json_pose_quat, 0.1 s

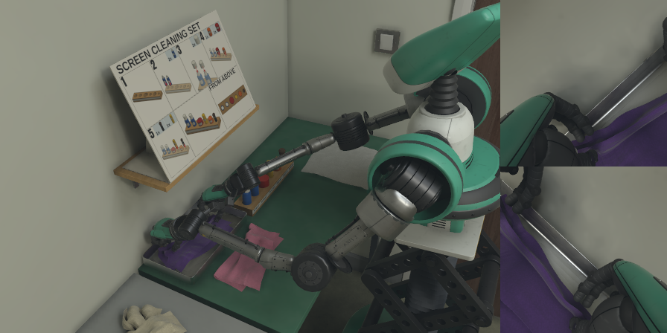R 636 147 23, 14 3 -99, 98 17 14, 19, tips 15 30 125, 24 63 126, 6 64 125, -10 40 66, -21 40 60. L 663 325 46, 20 -4 -98, -96 19 -21, 17, tips 15 -31 125, 24 -63 125, 6 -62 126, -10 -41 66, -21 -39 59. Base. Camera -90 1070 1029, 43 -70 -57, -87 -49 -5
{"right": {"position": [0.636, 0.147, 0.023], "rotation": [0.045, 0.643, 0.762, 0.057], "gripper": 0.019, "thumb": [0.015, 0.030, 0.125], "index": [0.024, 0.063, 0.126], "middle": [0.006, 0.064, 0.125], "ring": [-0.010, 0.040, 0.066], "little": [-0.021, 0.040, 0.060]}, "left": {"position": [0.663, 0.325, 0.046], "rotation": [0.064, -0.632, 0.768, -0.081], "gripper": 0.017, "thumb": [0.015, -0.031, 0.125], "index": [0.024, -0.063, 0.125], "middle": [0.006, -0.062, 0.126], "ring": [-0.010, -0.041, 0.066], "little": [-0.021, -0.039, 0.059]}, "base": [0.000, 0.000, 0.000]}

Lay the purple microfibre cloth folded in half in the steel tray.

{"right": {"position": [0.636, 0.146, 0.024], "rotation": [0.044, 0.633, 0.771, 0.057], "gripper": 0.020, "thumb": [0.014, 0.029, 0.125], "middle": [0.006, 0.063, 0.125], "ring": [-0.010, 0.041, 0.066]}, "left": {"position": [0.658, 0.317, 0.043], "rotation": [0.044, -0.624, 0.778, -0.060]}}
